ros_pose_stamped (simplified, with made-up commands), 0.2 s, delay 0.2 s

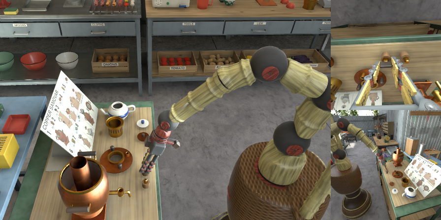R 582 -19 68, 33 6 -94, -16 99 1, 35. Camera 458 771 1072, 4 -76 -65, -100 -8 3
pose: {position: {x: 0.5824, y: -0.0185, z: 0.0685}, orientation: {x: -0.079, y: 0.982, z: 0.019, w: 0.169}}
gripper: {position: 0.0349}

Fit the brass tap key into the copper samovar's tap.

pose: {position: {x: 0.5823, y: -0.0180, z: 0.0766}, orientation: {x: -0.079, y: 0.982, z: 0.018, w: 0.169}}
gripper: {position: 0.0256}
